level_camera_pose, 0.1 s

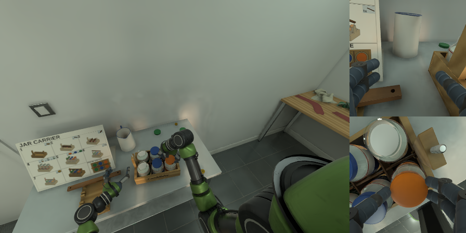R -28 673 401, 1 100 8, 98 0 -18, 51, tips 0 -34 145, 12 34 146, -12 34 146. L -326 727 360, -8 21 98, 100 0 8, 86, tips 0 52 146, 12 -51 147, -12 -51 147. Base. Head -20 41. Camera 808, 0 65 76, 100 0 0
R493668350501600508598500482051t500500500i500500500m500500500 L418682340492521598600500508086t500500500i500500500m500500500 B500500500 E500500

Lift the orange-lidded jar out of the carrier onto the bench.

R493669350501600508598500482036t500511498i500491498m500492499
